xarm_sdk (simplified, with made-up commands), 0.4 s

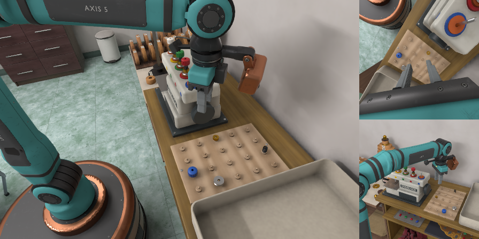R 546 -277 190, 0 6 -100, 80 60 3, 37. Camera 300 -634 530, 32 67 -67, 87 -49 -8
arm.set_servo_cartesian([545.7, -277.2, 189.8, 178.1, -2.7, 127.2])
arm.set_gripper_position(284)

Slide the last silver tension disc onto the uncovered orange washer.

arm.set_servo_cartesian([520.7, -358.0, 112.3, 179.2, -0.3, 160.4])
